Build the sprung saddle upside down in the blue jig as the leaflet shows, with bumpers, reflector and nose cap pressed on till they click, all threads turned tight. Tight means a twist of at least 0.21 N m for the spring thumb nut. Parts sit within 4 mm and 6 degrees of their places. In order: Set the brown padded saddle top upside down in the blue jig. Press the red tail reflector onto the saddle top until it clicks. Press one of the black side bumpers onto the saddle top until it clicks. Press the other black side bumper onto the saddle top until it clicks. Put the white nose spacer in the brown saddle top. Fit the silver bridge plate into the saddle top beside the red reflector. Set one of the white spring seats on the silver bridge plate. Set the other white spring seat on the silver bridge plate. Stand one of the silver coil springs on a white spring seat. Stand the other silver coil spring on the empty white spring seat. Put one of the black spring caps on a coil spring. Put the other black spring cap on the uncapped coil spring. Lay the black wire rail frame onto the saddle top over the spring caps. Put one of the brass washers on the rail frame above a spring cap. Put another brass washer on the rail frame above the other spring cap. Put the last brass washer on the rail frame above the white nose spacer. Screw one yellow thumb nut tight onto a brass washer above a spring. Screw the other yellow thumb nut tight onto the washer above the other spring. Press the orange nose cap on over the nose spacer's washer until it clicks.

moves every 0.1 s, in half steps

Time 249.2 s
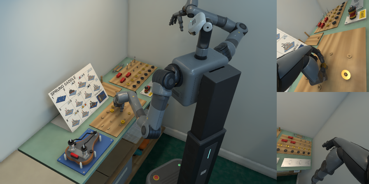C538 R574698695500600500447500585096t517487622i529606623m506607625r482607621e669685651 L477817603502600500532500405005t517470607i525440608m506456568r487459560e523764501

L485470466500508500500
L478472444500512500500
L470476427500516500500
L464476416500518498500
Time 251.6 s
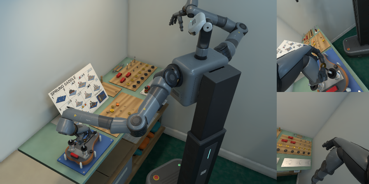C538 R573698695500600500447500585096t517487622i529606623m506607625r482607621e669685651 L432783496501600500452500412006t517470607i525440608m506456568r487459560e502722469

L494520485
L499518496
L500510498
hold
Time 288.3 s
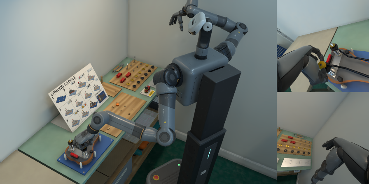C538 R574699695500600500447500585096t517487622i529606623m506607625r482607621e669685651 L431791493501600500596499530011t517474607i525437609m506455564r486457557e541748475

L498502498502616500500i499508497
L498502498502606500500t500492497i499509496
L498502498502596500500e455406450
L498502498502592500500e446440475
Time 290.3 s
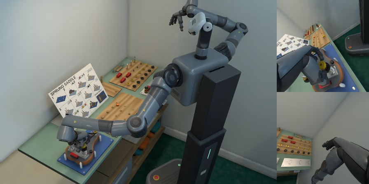C538 R573698695500600500447500585096t517487622i529606623m506607625r482607621e669685651 L431791494501600499466499406020t517479608i526429609m506457570r487460563e504725470

L496496499500398500500m500499504r500500503
L499496496500388500500
L501496496500386502500m500500501r500500501e608528481
L503498495500384502500m500500501e610556505
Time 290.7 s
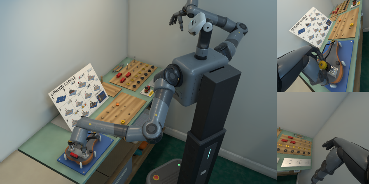C538 R574698695500600500447500585096t517487622i529606623m506607625r482607621e669685651 L430791493503600499544498410020t517479607i526429609m506456574r487460566e524729463

L502500498500386502500e598564523
L500500500501388504500
L502500500501390504500e561570550
L502498500500390502500
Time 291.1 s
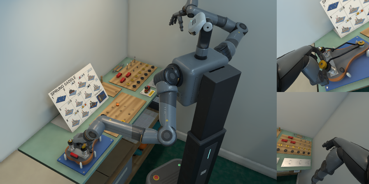C538 R573698695500600500447500585096t517487622i529606623m506607625r482607621e669685651 L431791492502600501596499474020t517479607i526429609m506456575r487460566e541743470

L502500502498386500500t500496500i500504500
L502500502498384500500t500490500i499510500
L502500502498404502500t500498500i500501500
Lt500497499i500502499m500500498r500500499
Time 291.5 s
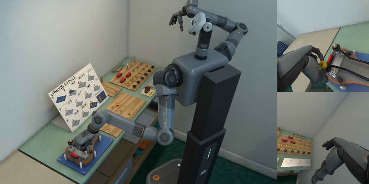C538 R573698695500600500447500585096t517487622i529606623m506607625r482607621e669685651 L431790492500600502586499551012t517474608i526434609m506456575r487460566e540759488

L500502502498510498500t502495498i500504497m500500497r500500497
L500502498498564498500t501492497i499507496
L497500496498598500500t501494498i500505498m500500497r500500497
L497500496500610500500i500505498m500500497r500500497
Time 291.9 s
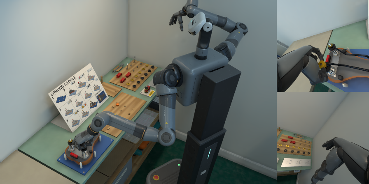C538 R574698695500600500447500585096t517487622i529606623m506607625r482607621e669685651 L431791493501600501599499516010t518472607i526435607m506456572r487460564e542753480

L496498499502610500500m500500497r500500497
L496500499502610500500t500492498i499507498m500500497r500500497e460408427
L496500501502610500500i499508498m500500497r500500497
L496500503502610500500e424452476
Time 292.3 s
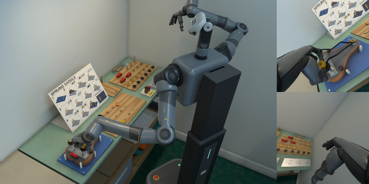C538 R574698695499600500447500585096t517487622i529606623m506607625r482607621e669685651 L431791493502600499579498438009t518472607i526436608m506456568r487460560e535734464

L496500503502610500500m500500497r500499498
L497500505504612499500
L497500505504610497500
L497500506502612498500t501492497m500499498r500499499
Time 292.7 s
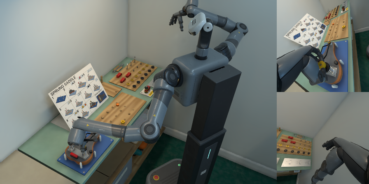C538 R574698695499600500447500585096t517487622i529606623m506607625r482607621e669685651 L431791493502600499509499400009t517472607i526436608m506456565r487459558e515730466

L499498506500594500500t501495499i500504499m500499499
L499498506500554500500t500499500i500501500m500500501r500501500
R502500502 L501498506500520498500t500501500i500499500r500501501
L503500504t500501500i500499500m500501501
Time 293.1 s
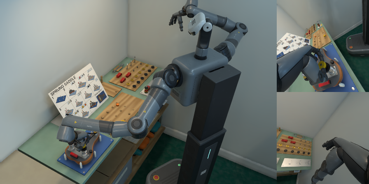C538 R573698695500600500447500585096t517487622i529606623m506607625r482607621e669685651 L431791494501600499464500407011t517473608i526435609m506456565r487459558e504727470

R502500500 L498500502t499502500i500498499
L498500502t499503500i500497499
Lt500505500i501495500m500500503r500500502
Lt500505500m500500506r500501505
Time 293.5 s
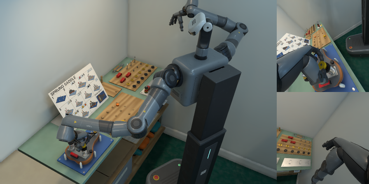C538 R574698695500600500447500585096t517487622i529606623m506607625r482607621e669685651 L431791494502600499464500407016t517476608i526432608m506456566r487459559e503727471

R500500500 L500500500500498500500i500497501m500500506r500501506
L498500500500462502500t500501500m500500506r500500506
L496498501500416502500m500500504
L501498496500392502500t501499500
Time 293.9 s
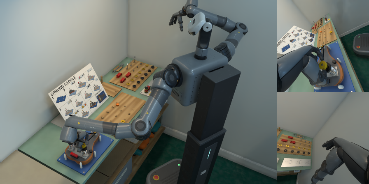C538 R573699695500600500447500585096t517487622i529606623m506607625r482607621e669685651 L430791495502600499493499400020t517479608i526429609m506456573r487460565e510729468

L503498494500388502500r500500501e605512469
L503498494502386502500m500500501e602514482
L501500496502388502500e598540507
L502502498500390502500e586556526
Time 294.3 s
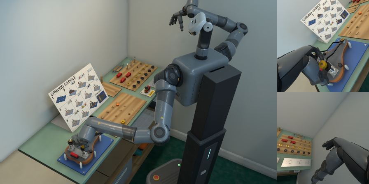C538 R574698695500600500447500585096t517487622i529606623m506607625r482607621e669685651 L430791493502600500570499429019t518479608i526429609m506456575r487460566e532734465

L502500500500392502500t500499500i500501500
L504498499500392502500t500493500i500506500e549576560
L504500499500390502500t500490500i499508500
L502500502498424502500t500497499i500502499m500500499
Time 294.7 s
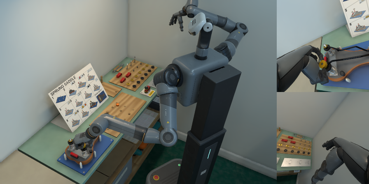C538 R574698695500600500447500585096t517487622i529606623m506607625r482607621e669685651 L431790492501600502600499503012t518474608i526433609m506456575r487460566e543750477

L500500502498476500500t500497498i500503498m500500497r500500497
L498502500498534500500t501495497i500506496
L498502498500580500500m500500497r500500497
L498500498500604500500t501492498i499507498m500500497r500500497
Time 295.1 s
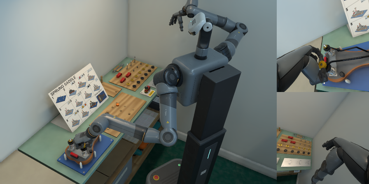C538 R574699695500600500447500585096t517487622i529606623m506607625r482607621e669685651 L431791493501600501599499486010t517472606i526435607m506456572r487460564e542746473

L498500498500608498500m500500497r500500497e449416438
L498500500500610498500t501492498m500500497
L497500505502610500500i499508498m500500497r500500497
L499500504502610500500t501492498m500500497
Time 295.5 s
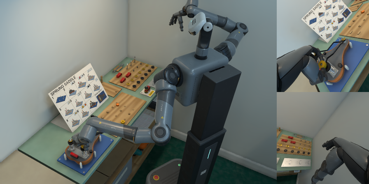C538 R574698695500600500447500585096t517487622i529606623m506607625r482607621e669685651 L430791493502600499557498418009t517472607i526435608m506456568r487460560e528732464

L499500506502610500500m500500497r500499497
L499500506502610500500
L501500508502610498500m500500497
L501500508500610498500m500499498r500499499
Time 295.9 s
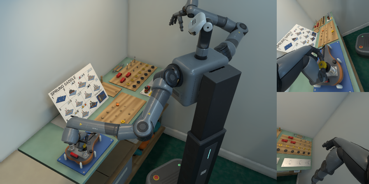C538 R573698695500600500447500585096t517487622i529606623m506607625r482607621e669685651 L430791494501600500479500402009t517472607i526436608m506456565r487459558e507728469

L503500506500608498500t502492497r500499499
L503500504500578498500t501496499i500503499m500500501e441474528
L500500502500538498500t499500500i500499500r500501501
Lt499501500r500501501
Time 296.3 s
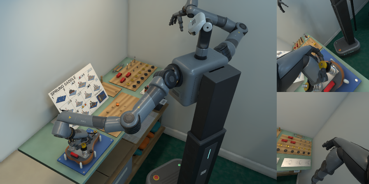C538 R573699695500600500447500585096t517487622i529606623m506607625r482607621e669685651 L431791494501600500430501429010t517472607i526435609m506456565r487458557e495724475

Lt499502500i500499500
Lt499503501i500498500
L500500502t500504500i501496500
Lt500505500i500495500m500501505r500501504
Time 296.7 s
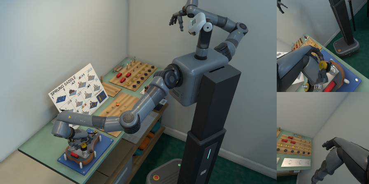C538 R574698695500600500447500585096t517487622i529606623m506607625r482607621e669685651 L431791495501600500429501429015t516476608i526432609m506456565r487459558e494724475

Lt500503499m500501507r500501505
L502500498498486500500t500501500m500501507r500501506
L500500498498442502500t501500500m500499505r500500505
L499500496500402502500m500499503r500500504
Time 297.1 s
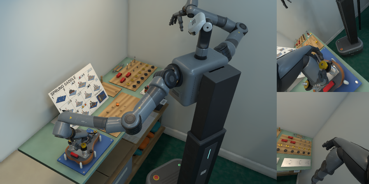C538 R573699695500600500447500585096t517487622i529606623m506607625r482607621e669685651 L430791495501600499444499417019t517478607i526429609m506457572r487460564e498725473

L499498494500386502500m500499502
L499498494500382502500e603514457
L499500494502382502500m500500501
L501500496502384502500e609528483
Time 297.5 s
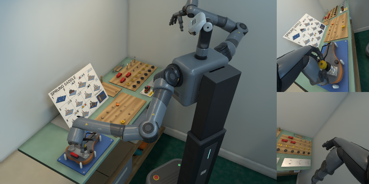C538 R574698695500600500447500585096t517487622i529606623m506607625r482607621e669685651 L430791493502600499528498404019t517478608i526429609m506456574r487460566e519728464

L501500496502388502500e601538498
L501498496500392502500
L502498498500394502500e572546524
L502500500500392502500t500498500i500501500
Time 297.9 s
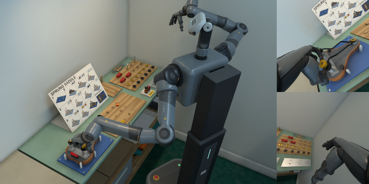C538 R574698695500600500447500585096t517487622i529606623m506607625r482607621e669685651 L431791492502600500589498455019t517478608i526429609m506456575r487460566e538736466

L502500502500390502500t500493500i500507500
L502500502498390502500t500492500
L502500502498426502500t500498499i500502499m500500499
L500500502498482502500t500504500i500501500m500500501
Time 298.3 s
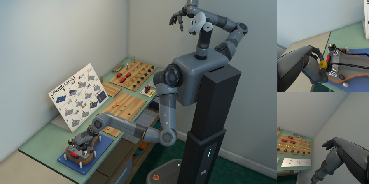C538 R574699695500600500447500585096t517487622i529606623m506607625r482607621e669685651 L431790493500600502597499525011t517473608i526434609m506456575r487460566e543752479

L498500500498538500500t501501499i500503499m500500499
L498502500498582498500t501496499i500507498m500500497r500500497
L498500498500602500500t501491497i499509496e479414424
L498500500500608500500m500500497r500500497
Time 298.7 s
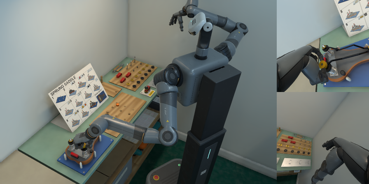C538 R574698695500600500447500585096t517487622i529606623m506607625r482607621e669685651 L431791493501600500597499476011t518473607i526436608m506456572r487460564e541741469

L498500502500606500500t500492498i499509497m500500497r500500497e441426456
L498498502502606500500m500500497r500500497e430474491
L498498502502608500500m500500497e421504513
L499500504502608500500m500500497r500500497
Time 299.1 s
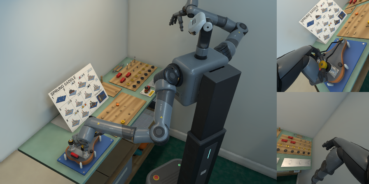C538 R574699695500600500447500585096t517487622i529606623m506607625r482607621e669685651 L430791493501600499551499414010t517473607i525437608m506456569r487460561e527732465

L501500504502610498500m500500497
L501500504500608498500
L503500504500608498500t502493497m500500497r500499498e401466530
L503498504500606498500t502494498i500507497
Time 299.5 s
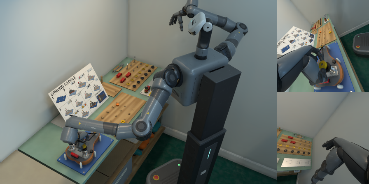C538 R573698695500600500447500585096t517487622i529606623m506607625r482607621e669685651 L431791494500600499472499404009t516472607i525437609m506456566r487460558e506728470

L502498502500574498500t501498499i500503499m500500499r500499500
L500498502500532500500t500501500i500499500m500500502r500501501
L502498500500508500500
Lt499502500i500499500
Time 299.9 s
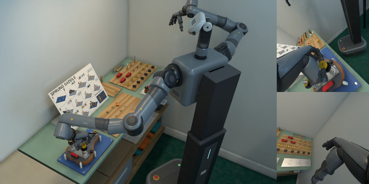C538 R573698695500600500447500585096t517487622i529606623m506607625r482607621e669685651 L431791494500600500442500419011t517474608i526435609m506456566r487460559e498725473

Lt499503500i500498500
Lt500505500i501495499r500500501
Lt501505500i501494500m500500504r500500504
L500500500t501502500i500496500m500500506r500500505
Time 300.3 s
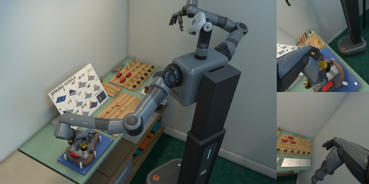C538 R573698695500600500447500585096t517487622i529606623m506607625r482607621e669685651 L431791494501600499442500419018t516478608i526430608m506456567r487460560e498725473

L500500500498484500500m500500506r500500505
L498500498498442500500m500500505r500500504
L495500497500408500500r500500503e570514464
L499500494502396500500
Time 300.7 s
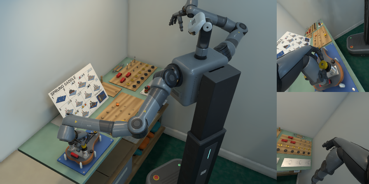C538 R573699695500600500447500585096t517487622i529606623m506607625r482607621e669685651 L430791494501600498476499403019t517478608i526429609m506456574r487460566e506727469

L501498494502392502500
L501498496500392502500
L500500498500394502500e599520486
L500500498500394502500e594536505
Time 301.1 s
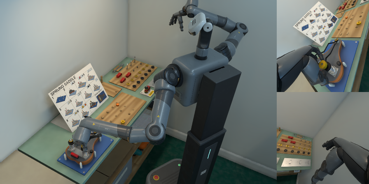C538 R574698695500600500447500585096t517487622i529606623m506607625r482607621e669685651 L430791493502600499554498416019t517478608i526429609m506456575r487460566e527731464

L502500498500394502500
L502498500501394504500e571558535
L504498499501392504500
L504500501500392502500
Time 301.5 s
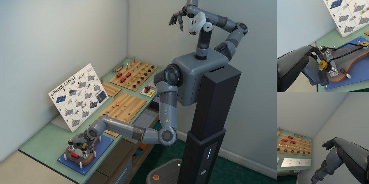C538 R574698695500600500447500585096t517487622i529606623m506607625r482607621e669685651 L431791492502600501598498480019t517478608i526429609m506456575r487460566e541743471

L502500502498394502500t501496500i500504500
L500500502498392502500t500490500i499510500
L502502502498412500500t501498500i500501500
Lt501497499i500502499m500500498r500499499
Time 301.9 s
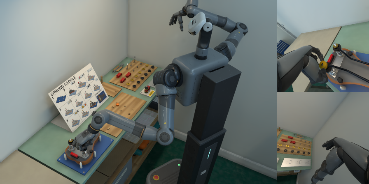C538 R574698695500600500447500585096t517487622i529606623m506607625r482607621e669685651 L431790492500600502585499553011t516473608i526434609m506456575r487460566e540759488

L500502500498512498500t502495498i500504497m500500497r500500497
L498500500498564500500t501495498i500504498
L496500499500596500500t500498499i500502499m500500497r500500497
L496500499500606500500t500498499i500502499m500500497r500500497
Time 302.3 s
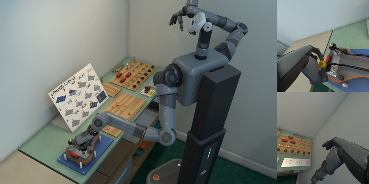C538 R574698695500600500447500585096t517487622i529606623m506607625r482607621e669685651 L431791493501600500598499518011t518473607i526434608m506456571r487460563e542752480

L496500501502608500500t500497499i500503499m500500497r500500497
L496500503502608500500t500496499i500504499m500500497r500500497e464406426
L498500502502606500500t500495499i500505498m500500497r500500497
L498500502502606498500m500500497e428452476
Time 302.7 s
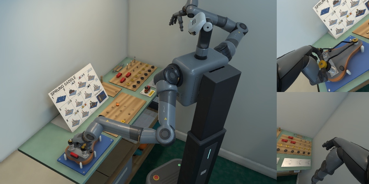C538 R573698695500600500447500585096t517487622i529606623m506607625r482607621e669685651 L430791493502600499581498441010t517472606i526434608m506456568r487460560e535733464

L499498504502610498500t501492498i500508497m500500497r500499498
L499498506502610500500i499508498m500500497
L499498506502608500500m500499498r500499499
L501498506502608498500r500499499
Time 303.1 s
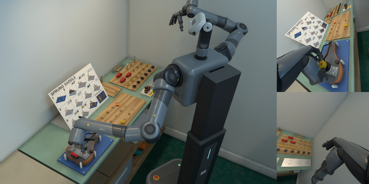C538 R573698695500600500447500585096t517487622i529606623m506607625r482607621e669685651 L430791493501600499513499401009t517472607i526435608m506456564r487459558e516729465

L501498506502594498500t501495499i500505499
L501498504500554498500t500499500i500501500m500501501r500500501
Lt500501500i500499500r500501501
L502500500500504498500t500501500i500498499
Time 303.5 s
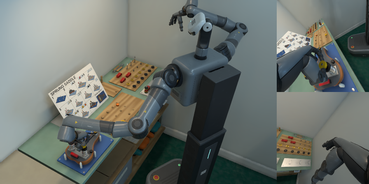C538 R573698695500600500447500585096t517487622i529606623m506607625r482607621e669685651 L430791494501600499469499405011t517473608i526435609m506456564r487459558e504727470

L502500500t500502500i500498499
L500500502500500500500t500503501i500497500
Lt500504499i500497500
Lt500504499
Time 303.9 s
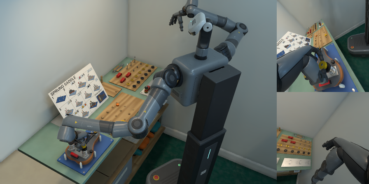C538 R573698695500600500447500585096t517487622i529606623m506607625r482607621e669685651 L430791494502600499468500405015t517476608i526432608m506456565r487459558e504727470

L502500498500496500500t500502499m500500502r500500501
L500500498500466500500i500499500m500500506r500501505
L498500498500428502500i500499501m500500506r500501506
L499498496500406502500i500499501m500500506r500501506e586512468
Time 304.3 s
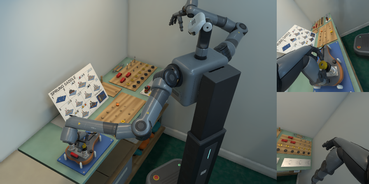C538 R573698695500600500447500585096t517487622i529606623m506607625r482607621e669685651 L430791494502600499494499400018t517478607i526430608m506456569r487460562e511729468

L501496494500400502500m500500505r500500504
L501498496500400502500t501501501i500499500
L502500498502402502500e591534502
L502500498502402502500r500500501e583548517
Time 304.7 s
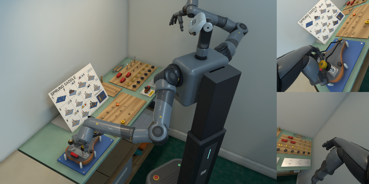C538 R574698695500600500447500585096t517487622i529606623m506607625r482607621e669685651 L431791493502600500564499423019t517478608i526429609m506457574r487460566e530732464

L502500500500400502500
L502500500498400502500e556560543
L502498500500400502500t500498500i500501500
L502500502500400502500t499492500i499507500
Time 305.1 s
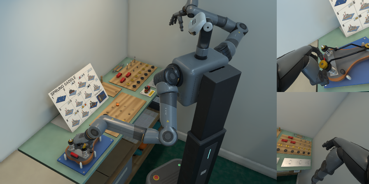C538 R574698695500600500447500585096t517487622i529606623m506607625r482607621e669685651 L431791492501600502599499488019t518479608i526429609m506456574r487460567e542745473

L502502502498404500500t500492500
L500500502498438500500t500497499i500502499r500500499
L498500502498486500500t500504500i500501500r500499500
L498502500498540500500t501500499i500503499r500500499
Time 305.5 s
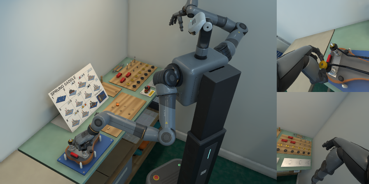C538 R573699695500600500447500585096t517487622i529606623m506607625r482607621e669685651 L431791493500600502595499531013t517474608i526433608m506456574r487460566e542755483

L498502500498584500500t501496498i499507498m500500497r500500497
L498500500500606500500t501492497i499509496
L498500498500610498500m500500497r500500497e465406420
L498500498500608498500t500492498i499509497m500500497r500500497
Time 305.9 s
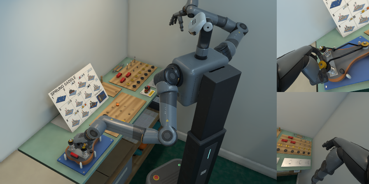C538 R574698695500600500447500585096t517487622i529606623m506607625r482607621e669685651 L431791493502600500592498461011t518474607i526436608m506456572r487460563e539739467

L498498502502608500500m500500497e429446471
L496498503504606499500m500500497r500500497
L497498505504610499500m500500497r500500497
L499498504502612500500m500500497
